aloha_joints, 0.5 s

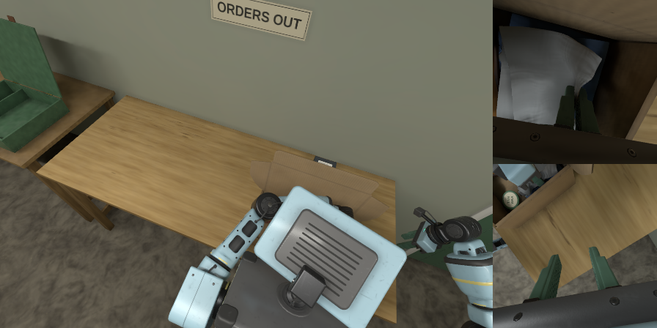R joints 137 66 -78 95 110 -102 -32, 502 -365 225, 6 26 -96, 93 -38 -4, 40. L joints 133 -12 -103 67 104 -73 77, 503 -155 46, 5 -10 -99, -1 -99 10, 4. Torso joints 318. Base. Camera -15 126 1071, 58 17 -79, 35 -93 6
[2.316, -0.206, -1.803, 1.175, 1.809, -1.280, 1.339, 0.04, 2.388, 1.144, -1.359, 1.666, 1.912, -1.789, -0.555, 0.36, 0.318, 0.000, 0.000, 0.000]

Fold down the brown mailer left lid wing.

[2.319, -0.207, -1.795, 1.174, 1.809, -1.276, 1.340, 0.18, 2.388, 1.144, -1.359, 1.666, 1.912, -1.789, -0.555, 0.36, 0.318, 0.000, 0.000, 0.000]
